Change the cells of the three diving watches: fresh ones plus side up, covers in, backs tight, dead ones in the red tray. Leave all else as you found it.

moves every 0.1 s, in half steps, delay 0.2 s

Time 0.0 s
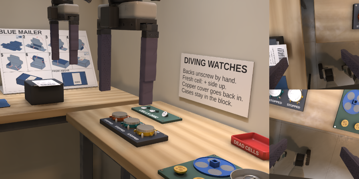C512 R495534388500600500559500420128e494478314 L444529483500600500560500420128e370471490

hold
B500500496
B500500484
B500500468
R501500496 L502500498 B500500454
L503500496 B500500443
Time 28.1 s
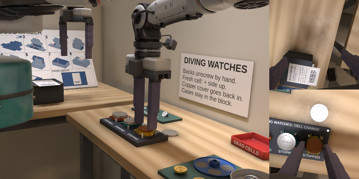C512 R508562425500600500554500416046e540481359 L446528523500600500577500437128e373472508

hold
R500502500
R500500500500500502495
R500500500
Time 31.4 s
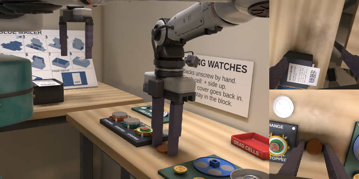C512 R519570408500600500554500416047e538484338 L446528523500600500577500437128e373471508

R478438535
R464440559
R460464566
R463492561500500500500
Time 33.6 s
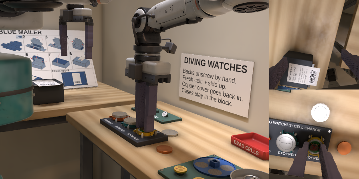C512 R508564425500600500554500416027e540482359 L446528523500600500578500437128e373471509

hold
R500500500500500500497
hold
R500500500500500500497
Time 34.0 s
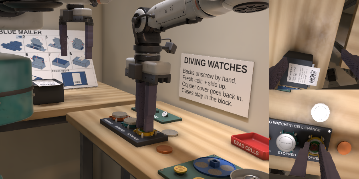C512 R508564425500600500554500416020e540482359 L446528523500600500577500437128e373471509

hold
hold
R500500500500500500496
R500500500500500500509
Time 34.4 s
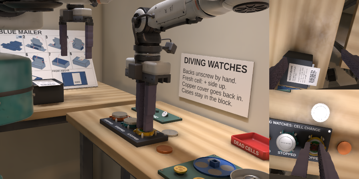C512 R508564425500600500554500416019e540482359 L446528523500600500577500437128e373471509

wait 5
R500494500
R500488500
R500488500
R500492500
hold
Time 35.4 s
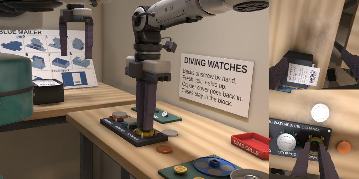C512 R508562425500600500554500416020e540481359 L446528523500600500577500437128e373471509

hold
hold
R513490496
R530482493500502500500
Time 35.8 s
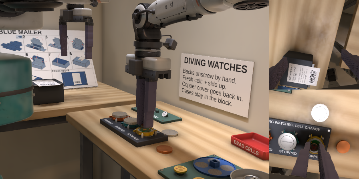C512 R508561425500600500554500416020e540481359 L446528523500600500577500437128e373471509

R559482488500506500500
R582486482500506500500
R595490480500506500500
R599494478500508498500
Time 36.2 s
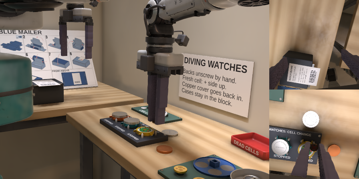C512 R520558423499600500551500414020e540480351 L446528523500600500577500437128e373471509

R599498476500508498500
R599502476500506498500
R599504478500506498500
R599504480498508498500e497496491
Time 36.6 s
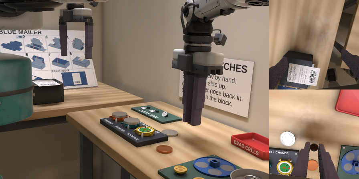C512 R542557418499600500547501412020e539481343 L446528523500600500577500437128e373471509

R595506480498508498500e500496502
R586508482500506498500e501504504
R574512484500504498500e501504506
R559516486500504498500
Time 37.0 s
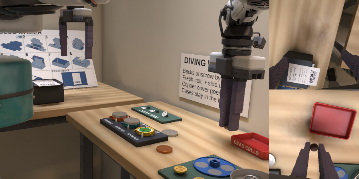C512 R562558414499600500542500409020e539481343 L446528523500600500577500437128e373471508

R540516491
R523514496500502498500
hold
R502502500
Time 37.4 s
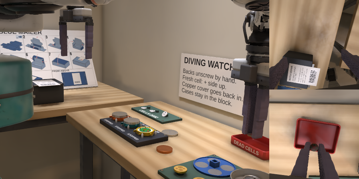C512 R572562411500600500540500408020e539482344 L446528523500600500577500437128e373472508

R500500500
hold
R500502500
R500508500
R500516500
R500522500
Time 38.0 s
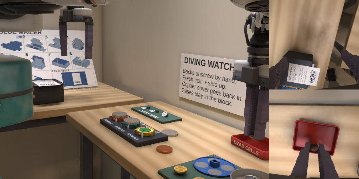C512 R572562411500600500540500408020e539482345 L446528523500600500577500437128e373472508

R500524500
R500520500
R500516500
R500510500
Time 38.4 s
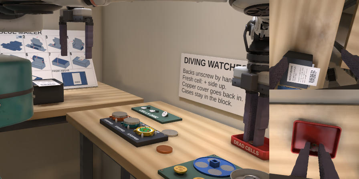C512 R572567411500600500540500408020e540484345 L446528523500600500577500437128e373472508

R500506500500500500510
R500502500500500500507
hold
R500500500
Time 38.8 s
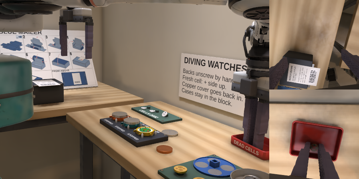C512 R572569411500600500540500408020e540485345 L446528523500600500577500437128e373472508

hold
hold
hold
hold
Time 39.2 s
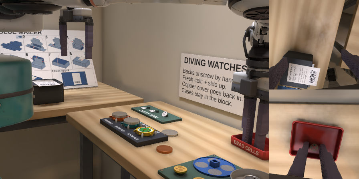C512 R572569411500600500540500408027e540485345 L446528523500600500577500437128e373472508

R500478500
R497458506
R477456530500498500500
R454464557500494502500
R442474575500492500500
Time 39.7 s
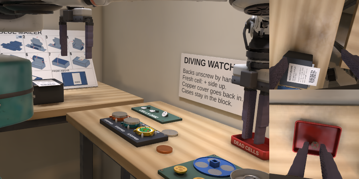C512 R570562414500600500540500408027e540483346 L446528523500600500577500437128e373472508

R437484581500494500500e503486563
R435490580500494500500
R435492582500492500500
R435496582500492502500
